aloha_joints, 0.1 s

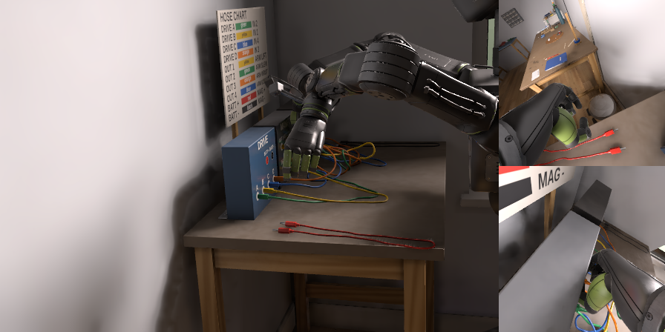R joints 115 22 -118 77 -90 97 -36, 578 -205 105, 19 11 -98, -2 -99 -11, 1, tips 18 34 106, 19 56 108, 7 45 62, -11 43 56, -22 41 51. L joints 128 42 -121 111 -94 104 -26, 469 284 137, 24 0 -97, 1 -100 0, 9, tips 18 -30 106, 18 -65 108, 7 -43 74, -10 -40 66, -22 -39 59. Torso joints 256. Base. Camera 137 1486 504, 32 -91 -26, -95 -31 -7
[2.236, 0.727, -2.111, 1.936, -1.642, 1.813, -0.462, 0.10, 0.018, -0.030, 0.106, 0.018, -0.065, 0.108, 0.007, -0.043, 0.074, -0.010, -0.040, 0.066, -0.022, -0.039, 0.059, 2.004, 0.384, -2.051, 1.349, -1.577, 1.688, -0.632, 0.01, 0.018, 0.034, 0.106, 0.019, 0.056, 0.108, 0.007, 0.045, 0.062, -0.011, 0.043, 0.056, -0.022, 0.041, 0.051, 0.256, 0.000, 0.000, 0.000]

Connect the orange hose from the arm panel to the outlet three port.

[2.236, 0.726, -2.111, 1.935, -1.642, 1.813, -0.463, 0.10, 0.017, -0.030, 0.106, 0.017, -0.064, 0.107, 0.007, -0.043, 0.074, -0.010, -0.041, 0.066, -0.021, -0.039, 0.059, 2.004, 0.385, -2.052, 1.350, -1.579, 1.686, -0.628, 0.05, 0.018, 0.030, 0.107, 0.019, 0.059, 0.108, 0.007, 0.044, 0.063, -0.010, 0.043, 0.056, -0.021, 0.041, 0.051, 0.256, 0.000, 0.000, 0.000]
